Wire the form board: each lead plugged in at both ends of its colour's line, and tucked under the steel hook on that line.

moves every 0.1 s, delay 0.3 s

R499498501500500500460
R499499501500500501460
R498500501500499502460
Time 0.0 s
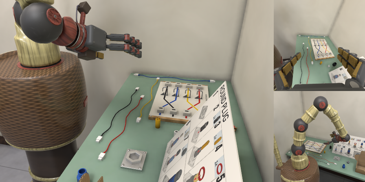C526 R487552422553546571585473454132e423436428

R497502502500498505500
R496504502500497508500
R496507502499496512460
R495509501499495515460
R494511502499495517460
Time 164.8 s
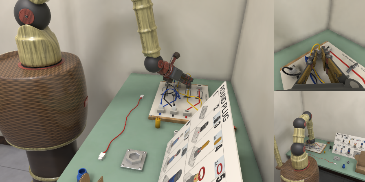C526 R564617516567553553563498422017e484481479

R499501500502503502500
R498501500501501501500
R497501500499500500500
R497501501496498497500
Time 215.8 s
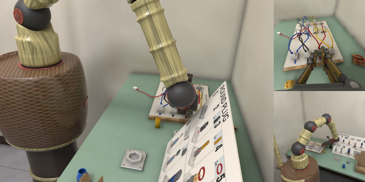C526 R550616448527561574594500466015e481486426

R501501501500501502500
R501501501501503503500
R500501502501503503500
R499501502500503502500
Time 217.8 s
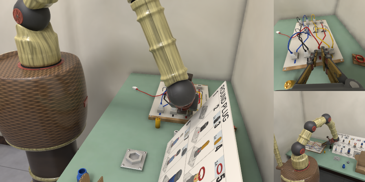C526 R550616448527564572594499466015e482486427

R499509503
R499509503
R499511503500500500500
R499511503501500500500
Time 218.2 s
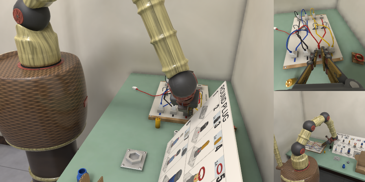C526 R550617448525572565594498466015e481482430

hold
R499511503
R499511504498501501500
hold
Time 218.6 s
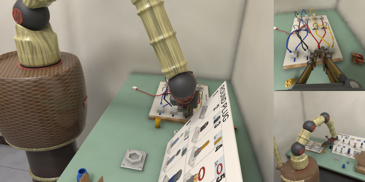C526 R550617448525570567594498467015e482483430

hold
R499505502498501501517
R499500501499500500500
R499499501
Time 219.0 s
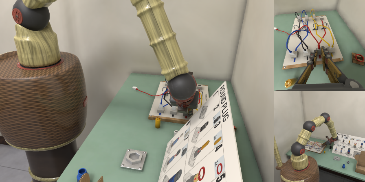C526 R550617448525569568594498467015e482483429

R499499501499501499500
hold
hold
hold
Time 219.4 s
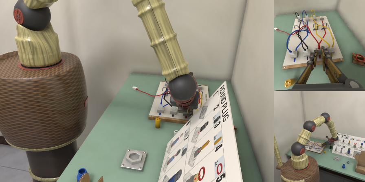C526 R550618448525569568594498467015e481483429

hold
hold
hold
R499496500500499500500
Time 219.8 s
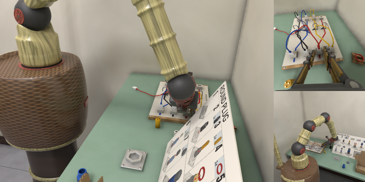C526 R550618448526569567594497466032e481482429

R498492498
R497486495499498499500
R495482494498497497500
R495478494497494496500
R493477496496492495500
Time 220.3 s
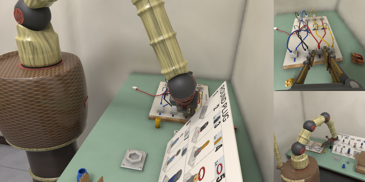C526 R549617447526569568594497467032e481482429

R493477500496489493500
R492480505495487492500
R493483509494485490500
R493484512494484490500
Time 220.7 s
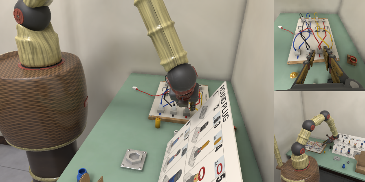C526 R548609445525570567596491474032e477475430

R492485513495484490500
R492485512495484490500
R492485512495484490500
R492484512494484490500
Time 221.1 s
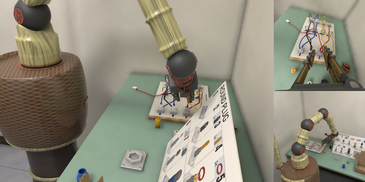C526 R545602447521573566597477495032e474469434

R492486512494483490500
R492487513495483490500
R492489513496483490500
R491492514496483490500
